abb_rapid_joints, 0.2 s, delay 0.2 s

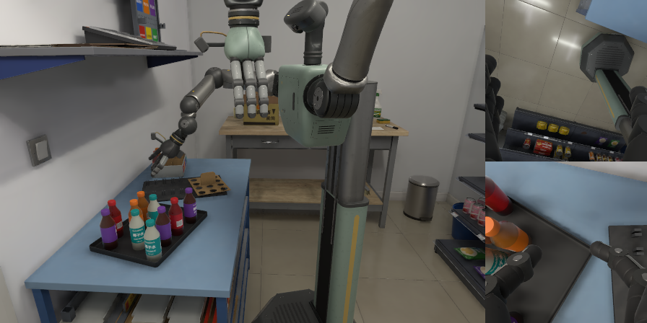R joints 98 39 -113 107 -49 -35 -125, 655 -160 193, 65 5 -76, 9 -100 1, 48, tips 0 -34 145, 23 100 132, 0 32 147, -23 103 129. L joints 3 146 5 101 -85 57 -165, 386 457 541, 0 0 -100, 0 -100 0, 126, tips 0 76 145, 23 -74 147, 0 -74 147, -23 -74 147. Torso joints 837. Base. Camera 504 1093 636, -16 -93 -32, -98 18 -1
T_ROB_R: MoveAbsJ [97.6,38.9,-113.4,107.2,-48.9,-34.9,-124.9], vmax, fine, tool0;
T_ROB_R: g_MoveTo 48.2;
T_ROB_R: Set_thumb [0.0,-33.9,144.8];
T_ROB_R: Set_index [23.0,100.0,131.5];
T_ROB_R: Set_middle [0.0,32.0,146.7];
T_ROB_R: Set_ring [-23.0,102.7,129.1];
T_ROB_L: MoveAbsJ [3.5,146.4,5.2,100.7,-84.6,56.7,-165.2], vmax, fine, tool0;
T_ROB_L: g_MoveTo 126.1;
T_ROB_L: Set_thumb [0.0,75.7,144.9];
T_ROB_L: Set_index [23.0,-74.1,146.5];
T_ROB_L: Set_middle [0.0,-74.1,146.5];
T_ROB_L: Set_ring [-23.0,-74.1,146.5];
Set_torso [837.4];
Set_base [0.0,0.0,0.0];

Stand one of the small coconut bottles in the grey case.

T_ROB_R: MoveAbsJ [96.3,27.8,-112.3,103.7,-46.0,-32.9,-128.2], vmax, fine, tool0;
T_ROB_R: g_MoveTo 49.1;
T_ROB_R: Set_thumb [0.0,-34.4,144.7];
T_ROB_R: Set_index [23.0,103.7,127.8];
T_ROB_R: Set_ring [-23.0,102.1,129.5];
T_ROB_L: MoveAbsJ [3.6,146.1,5.3,101.0,-84.5,56.5,-164.9], vmax, fine, tool0;
Set_torso [839.0];
Set_base [-0.1,-0.1,0.0];
